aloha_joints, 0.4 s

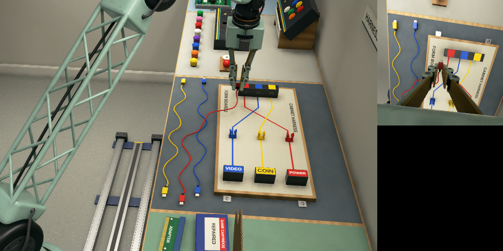R joints 35 46 71 1 64 -36, 795 -533 106, 0 2 -100, 0 -100 -2, 14. Torso joints 17. Base. Camera -483 -445 978, 76 5 -65, 8 -100 1
[0.614, 0.797, 1.244, 0.016, 1.110, -0.623, 0.08, 0.017, 0.000, 0.000, 0.000]

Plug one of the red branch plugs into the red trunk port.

[0.638, 0.850, 1.224, 0.001, 1.070, -0.640, 0.00, 0.017, 0.000, 0.000, 0.000]
